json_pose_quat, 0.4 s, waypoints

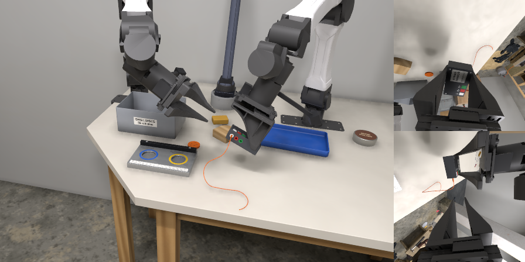R 440 10 172, 12 84 -52, -27 53 80, 23. L 398 122 93, 22 -39 -90, 97 0 24, 49. Camera 1067 108 483, -86 -16 -49, -21 98 4
{"right": {"position": [0.440, 0.010, 0.172], "rotation": [0.117, -0.089, 0.868, 0.474], "gripper": 0.023}, "left": {"position": [0.398, 0.122, 0.093], "rotation": [0.221, 0.705, 0.672, -0.056], "gripper": 0.049}}

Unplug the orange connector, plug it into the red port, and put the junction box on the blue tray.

{"right": {"position": [0.440, 0.011, 0.173], "rotation": [0.117, -0.090, 0.866, 0.478]}, "left": {"position": [0.403, 0.116, 0.097], "rotation": [0.239, 0.696, 0.674, -0.064], "gripper": 0.039}}
